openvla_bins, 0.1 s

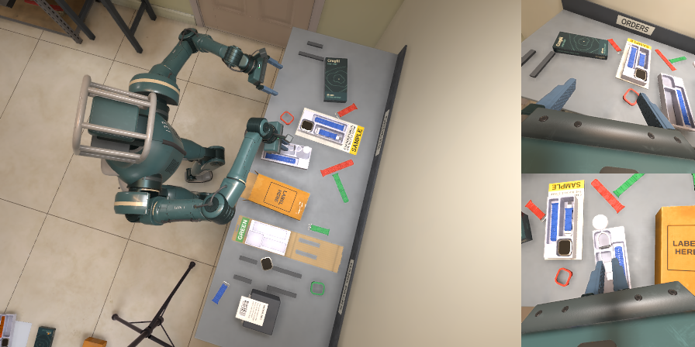R 97 -109 1144, 51 22 83, -14 97 -18, 15. L 67 -385 1190, 81 25 53, -18 97 -18, 110. Base. Camera 1243, 0 -18 -98

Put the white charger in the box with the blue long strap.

128 128 128 128 128 128 23 128 128 128 128 128 128 255 117 140 125
